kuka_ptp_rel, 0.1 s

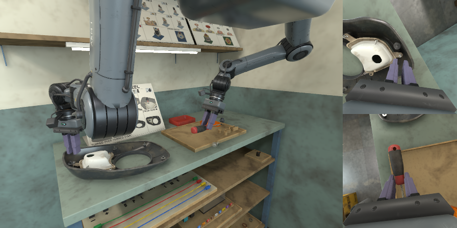R joints 19 59 -52 110 -57 -16 -154, 323 -218 943, 1 42 -91, 100 -1 0, 26. L joints 8 4 -1 87 37 -96 -81, 467 321 927, 0 1 -100, 70 71 1, 15. Torso joints 620. Base. Camera -224 364 1217, 79 -55 -26, -58 -82 -2

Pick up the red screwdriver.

R: PTP_REL {A1 -0.06, A2 0.06, A3 -0.01, A4 0.03, A5 0.05, A6 0.01, A7 -0.02}
R: GRIP(0.0)
L: PTP_REL {A1 -2.27, A2 2.43, A3 -3.66, A4 4.98, A5 0.12, A6 1.03, A7 0.39}
L: GRIP(48.2)
